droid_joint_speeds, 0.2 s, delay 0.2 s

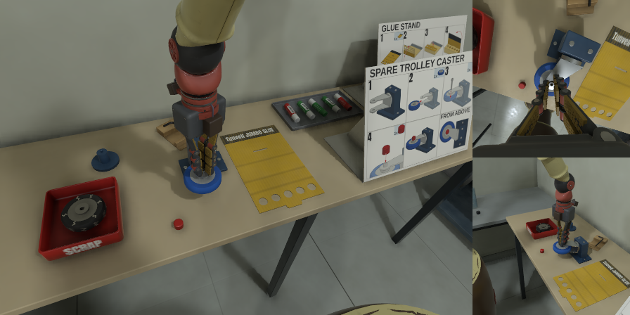R joints -15 16 34 96 0 33 165, 543 141 100, 0 0 -100, 49 -87 0, 10. Torso joints 263. Base. Camera 131 202 562, 66 -23 -72, -26 -96 6

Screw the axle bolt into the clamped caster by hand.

[0.00, 0.10, -0.17, 0.11, 0.00, -0.03, 0.00, 0.83, 0.000, 0.000, 0.000, 0.00]
